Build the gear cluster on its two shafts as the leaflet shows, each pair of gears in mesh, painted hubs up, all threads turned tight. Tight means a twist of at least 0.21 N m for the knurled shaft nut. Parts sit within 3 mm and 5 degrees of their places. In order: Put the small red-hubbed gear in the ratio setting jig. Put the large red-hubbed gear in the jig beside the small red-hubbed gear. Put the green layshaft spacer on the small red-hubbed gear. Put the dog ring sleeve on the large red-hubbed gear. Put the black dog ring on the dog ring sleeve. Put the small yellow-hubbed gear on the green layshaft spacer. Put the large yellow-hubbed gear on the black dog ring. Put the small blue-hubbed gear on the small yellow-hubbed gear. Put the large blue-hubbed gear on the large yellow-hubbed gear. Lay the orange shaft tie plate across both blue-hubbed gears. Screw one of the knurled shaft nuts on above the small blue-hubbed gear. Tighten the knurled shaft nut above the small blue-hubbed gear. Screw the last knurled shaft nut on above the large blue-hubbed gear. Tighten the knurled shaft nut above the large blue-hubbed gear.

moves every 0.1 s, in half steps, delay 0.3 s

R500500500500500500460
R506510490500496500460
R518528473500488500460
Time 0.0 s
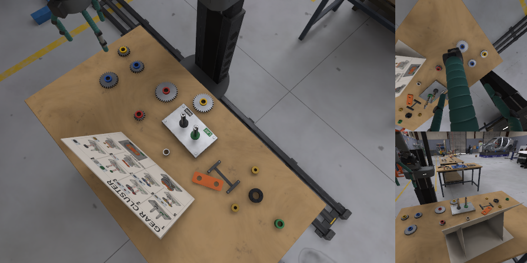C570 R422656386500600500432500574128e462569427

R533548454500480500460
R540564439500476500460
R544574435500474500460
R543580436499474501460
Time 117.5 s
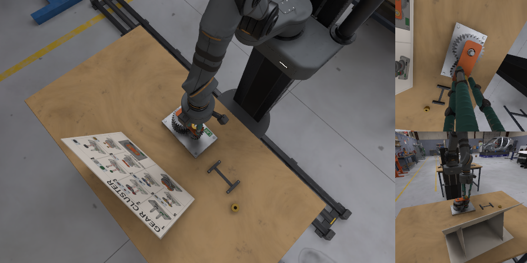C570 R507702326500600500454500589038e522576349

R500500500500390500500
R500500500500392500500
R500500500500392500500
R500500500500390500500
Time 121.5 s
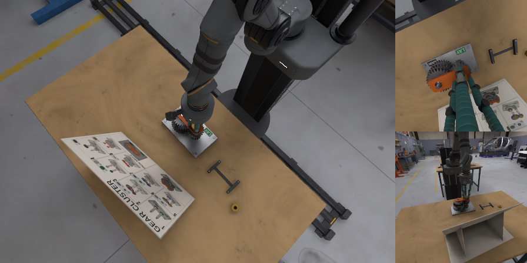C570 R507702326500600500591500459038e524575345

R500500500500390500500
R501500499500390500500
R501500499500392500500
R500500500499392499500
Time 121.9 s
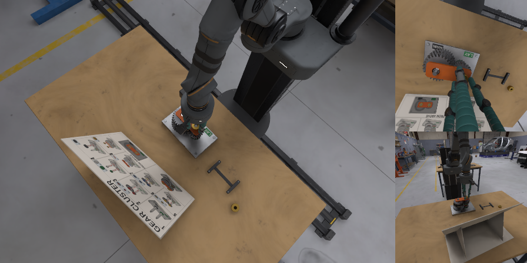C570 R507702326500600500593500537038e523575346

R499500501499392499500
R499500501500392500500
R500500500500390500500
R501500499500390500500
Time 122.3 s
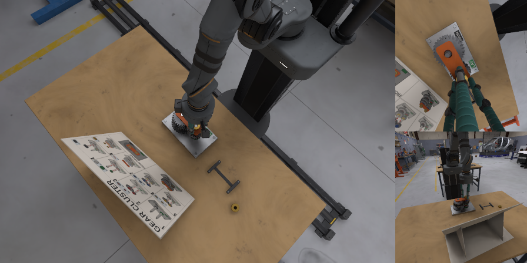C570 R507702326500600500535500594038e523575348

R500500500500392500500
R500500500501392499500
R500500500501390499500
R500500500499390499500
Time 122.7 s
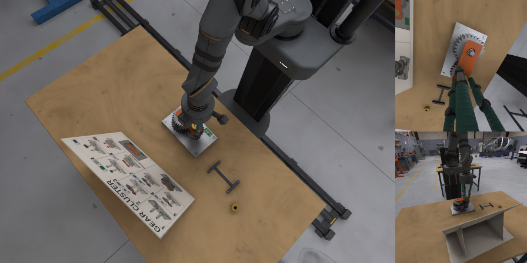C570 R507702326499600500454500589038e522576349

R500500500499390499500
R499500501500392500500
R500500500500392500500
R500500497500390500500
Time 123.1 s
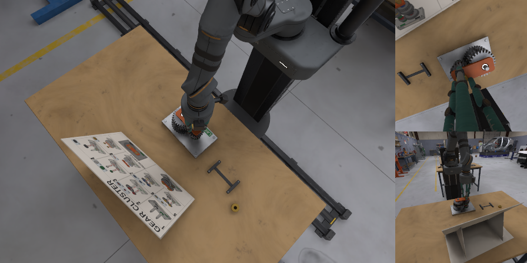C570 R507702326500600500403500525038e522576351

R499500499500390500500
R499500501500398500485
R501500501500432500500
R500500500500476500500
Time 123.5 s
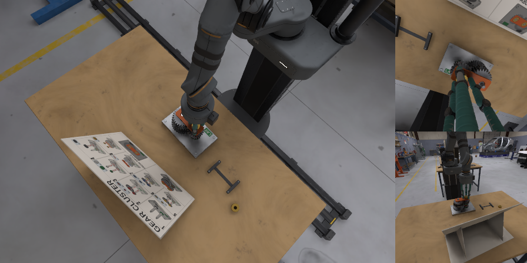C570 R507702326500600500417500445038e521577352

R500500500500536500500
R500500500500586500500
R500500500500606500500
R500500500500610500500
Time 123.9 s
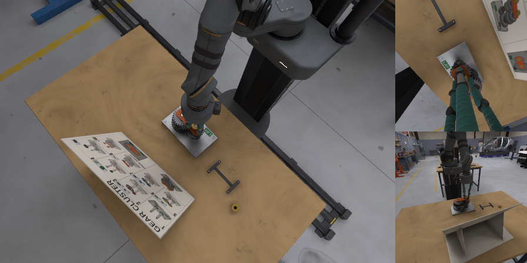C570 R507702326500600500442500419031e521577352

R500500500500610500500
R500500500500610500500
R500500500500610500500
R500500500500610500500
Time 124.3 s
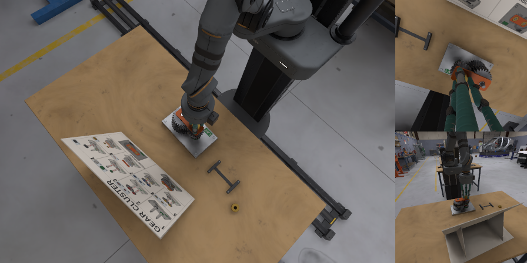C570 R507702326500600500401500485031e522577351

R500500500500610500500
R500500500500610500500
R500500500500608500500
R500500500500608500500
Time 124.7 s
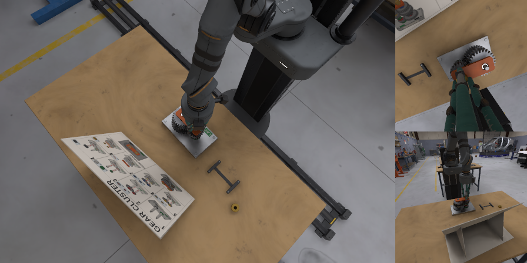C570 R507702326500600500423500564031e522576349

R500500500500610500500
R500500500500610500500
R500500500500610500500
R500500500500608500500e499500501
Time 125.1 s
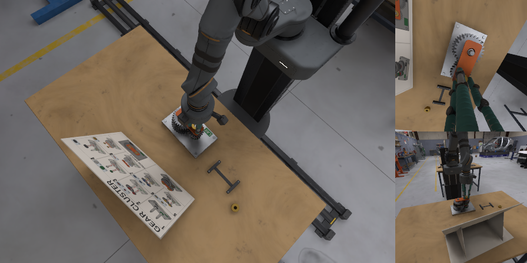C570 R507702326500600500496500600031e523576347

R500500500500608500500
R500500500500610500500
R500500500500610500500
R500500500500610500500
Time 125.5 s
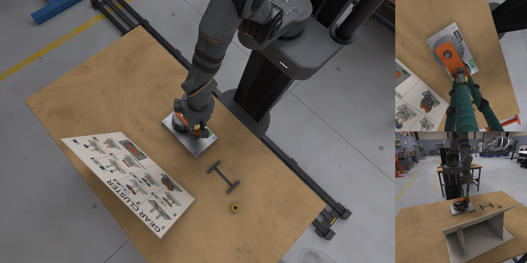C570 R507702326500600500571500570031e523575347

R500500500500608500500
R500500500500600500500
R500500500500562500500
R500500500500522500500
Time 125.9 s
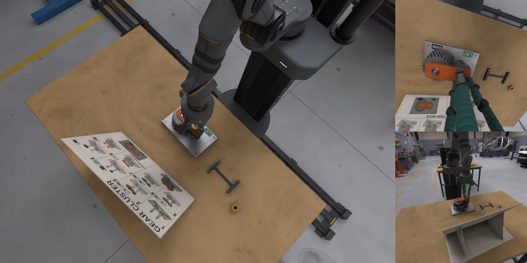C570 R507702326500600500600500494031e524575345

hold
hold
R500500500500506500510
R500500500500502500507
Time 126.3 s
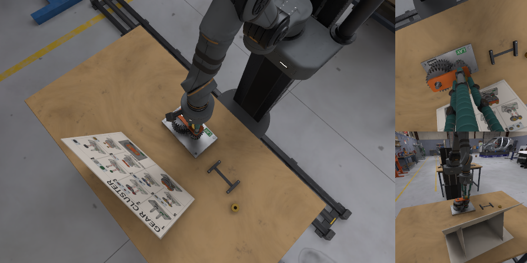C570 R507702326500600500590500457030e524575345

R500500500500462500500
R500500500500416500500
R499500501500394500500
R500500500500390500500
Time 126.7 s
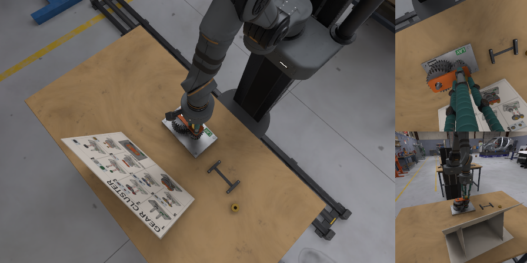C570 R507702326500600500591500459037e524575345

R500500500500390500500
R500500500499390499500
R500500500499392499500
R500500500500392500500
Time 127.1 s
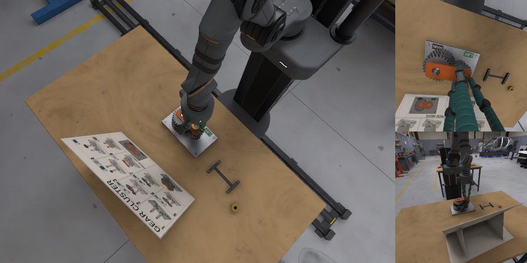C570 R507702326500600500593500536038e523575346

R500500500500390500500
R500500500500390500500
R500500500500392500500
R500500500499392499500
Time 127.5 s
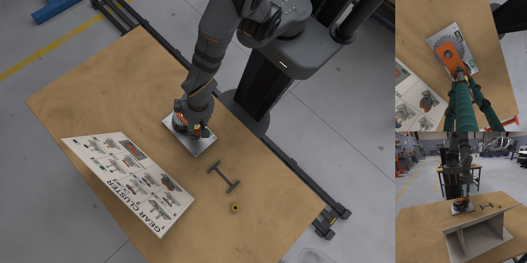C570 R507702326500600500535500594038e522576348

R500500500500392497500
R500500500501390499500
R500500500500390500500
R500500500500392500500
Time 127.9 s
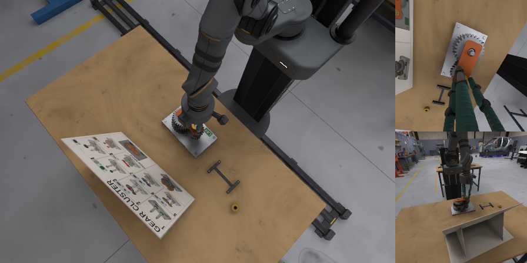C570 R507702326500600500454500589038e522576349

R500500500500392500500
R500500500499390499500
R500500500499390499500
R500500500500392500500
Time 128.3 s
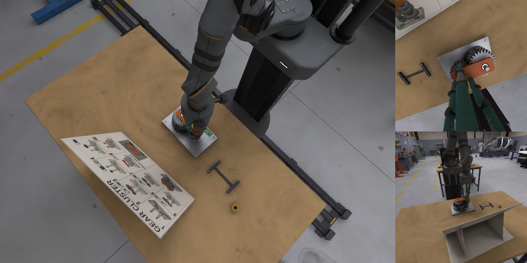C570 R507702326500600500403500526038e522577350

R500500500500392500500
R500500500500396500485
R499500501500432500500
R500500500
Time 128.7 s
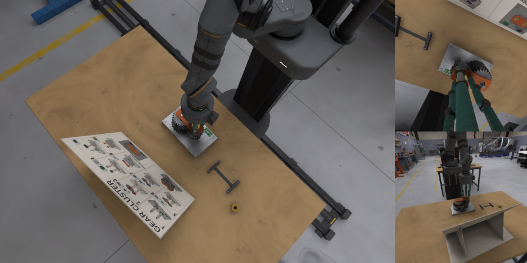C570 R507702326500600500416500445038e521577352

R500500500500536500500
R500500500500586500500
R500500500500608500500
R500500500500610500491
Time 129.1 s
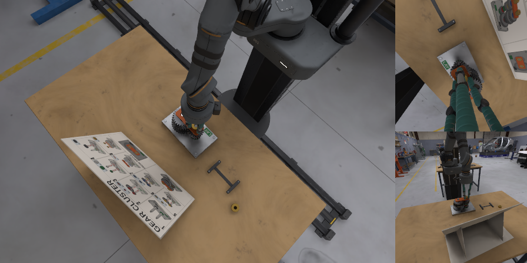C570 R507702326500600500442500419031e521577352

R500500500500610500500
R500500500500610500500
R500500500500610500500
R500500500500608500500
